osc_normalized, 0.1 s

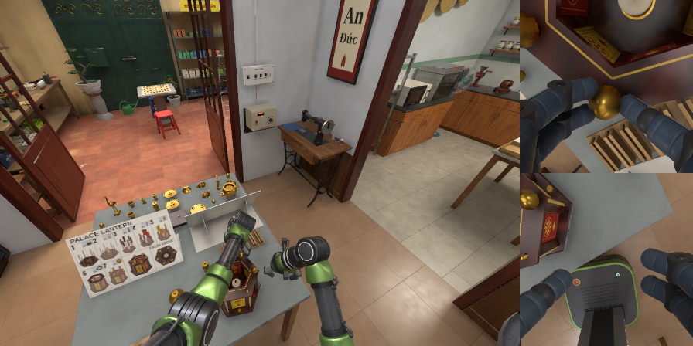R 463 -129 1096, 17 -2 -99, -9 -100 0, 53, tips 0 -36 145, 12 35 146, -12 34 146. L 620 18 984, -8 -20 -98, 35 91 -21, 16, tips 0 18 144, 12 -15 147, -12 -16 146. Base. Head -6 38. Camera 121 -11 1841, 78 -9 -62, -11 -99 0

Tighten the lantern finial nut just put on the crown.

[0.000, 0.000, 0.000, 0.000, 0.000, 0.000, 0.15, 0.000, 0.000, 0.000, 0.000, 0.000, 0.000, 0.000, 0.000, 0.000, 0.004, -0.002, 0.000, -0.004, -0.002, -0.338, 0.99, 0.000, 0.000, 0.000, 0.000, 0.000, 0.000, 0.000, 0.000, 0.000, 0.000, 0.000, 0.000, 0.000, 0.000]
